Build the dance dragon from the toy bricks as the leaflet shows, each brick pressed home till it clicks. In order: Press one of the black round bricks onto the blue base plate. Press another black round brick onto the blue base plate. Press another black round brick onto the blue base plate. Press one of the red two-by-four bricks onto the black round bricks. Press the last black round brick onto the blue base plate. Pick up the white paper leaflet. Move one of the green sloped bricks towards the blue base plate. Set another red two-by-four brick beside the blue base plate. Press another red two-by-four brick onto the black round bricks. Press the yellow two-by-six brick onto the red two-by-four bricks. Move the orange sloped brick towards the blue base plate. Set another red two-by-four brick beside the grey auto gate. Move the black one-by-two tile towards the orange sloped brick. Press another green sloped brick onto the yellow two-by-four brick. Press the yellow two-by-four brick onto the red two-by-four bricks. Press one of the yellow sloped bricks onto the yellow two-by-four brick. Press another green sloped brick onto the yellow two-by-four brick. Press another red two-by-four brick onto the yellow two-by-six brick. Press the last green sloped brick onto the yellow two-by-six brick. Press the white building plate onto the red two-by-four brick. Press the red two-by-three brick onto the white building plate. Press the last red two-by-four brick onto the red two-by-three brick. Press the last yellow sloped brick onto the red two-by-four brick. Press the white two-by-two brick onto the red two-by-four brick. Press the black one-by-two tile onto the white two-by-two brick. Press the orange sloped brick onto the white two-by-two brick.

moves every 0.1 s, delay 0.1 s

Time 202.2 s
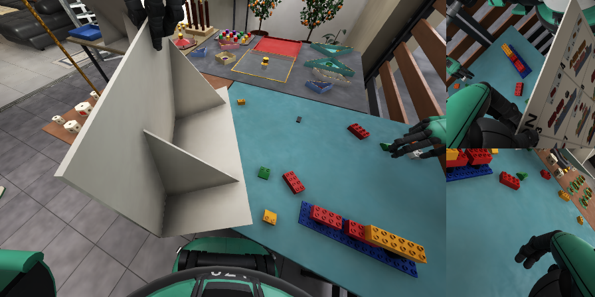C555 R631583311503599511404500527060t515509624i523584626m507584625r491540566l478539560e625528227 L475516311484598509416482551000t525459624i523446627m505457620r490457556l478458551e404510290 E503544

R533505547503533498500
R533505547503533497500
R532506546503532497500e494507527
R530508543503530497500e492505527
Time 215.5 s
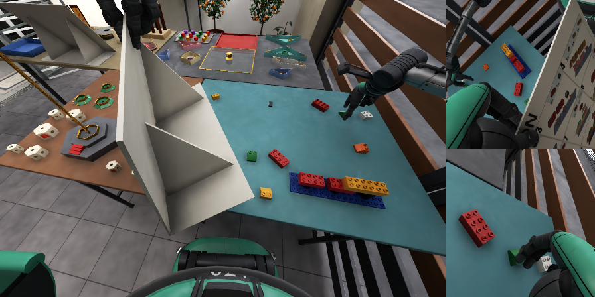C555 R611588362504600497562499579059t515509624i523583625m507583625r490540565l479539559e613534263 L466516313482598505406482529000t525459624i523446627m505457620r490457556l478458551e397512285 E503544

R490504545504517502500e461503546
R491506541504516501500
R493507532503512501500
R495509521502508500500
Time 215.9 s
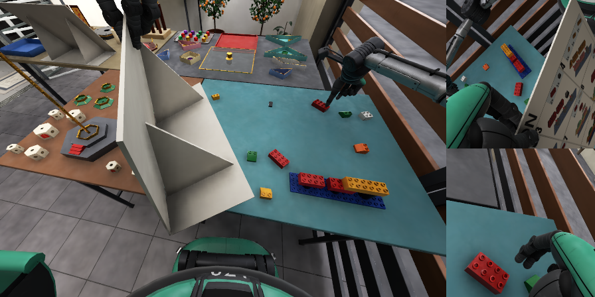C555 R607590380500600500579500562059t515509624i523584625m507583625r490540566l479539559e596536281 L466516313482598505406482529000t525459624i523446627m505457620r490457556l478458551e397512285 E503544

R499506511502504499500
hold
hold
hold
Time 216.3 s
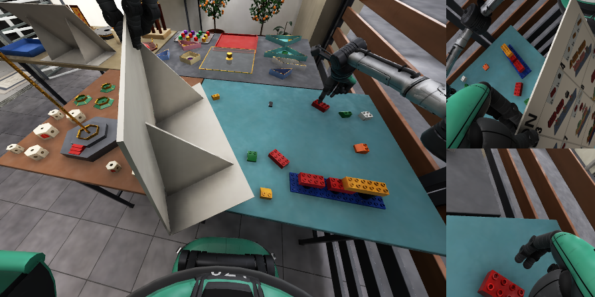C555 R606592384500600502582499558059t515509624i523584625m507583625r490540566l479539559e592537283 L466516313482598505406482529000t525459624i523446627m505457620r490457556l478458551e397512285 E503544

hold
hold
R499507499t500506500i500495500m499495500
R499515499500501501500
